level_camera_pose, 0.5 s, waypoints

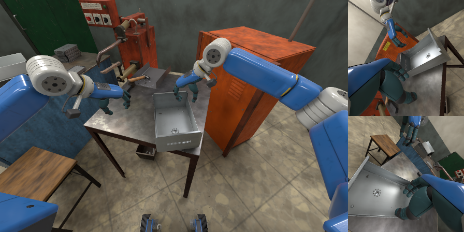R 55 363 456, 13 99 7, -94 10 33, 46, tips 15 17 124, 21 78 126, 4 77 125. L -212 345 373, -10 97 22, -80 5 -59, 45, tips 15 -17 125, 21 -77 126, 4 -78 125. Base. Head 0 46. Camera 1308, 0 72 70, 100 0 0
R514591364513599507406510533046t500500500i500500500m500500500 L447586343490597522420505441045t500500500i500500500m500500500 B500500500 E500500

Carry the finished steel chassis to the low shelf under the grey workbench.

R526602363495594534401500486046t500499500 L478603356495594534401500486047t500501500
